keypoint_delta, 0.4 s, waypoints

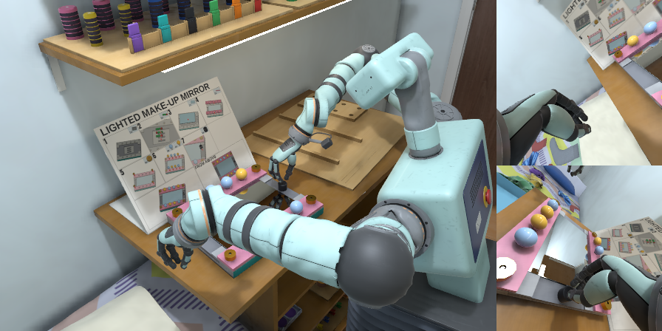R 65 690 958, 1 100 0, -95 1 -30, 5, tips 13 30 104, 18 48 106, 3 48 105. L -165 617 583, -1 100 0, 88 1 -47, 5, tips 13 -31 104, 18 -48 105, 3 -48 105. Base. Camera 754, -3 56 83, 100 5 0

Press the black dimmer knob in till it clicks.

R500520500504500502496500498t500500500i500500500m500500500 L500500501496500502504500497t500500500i500499500m500500500 B500500500
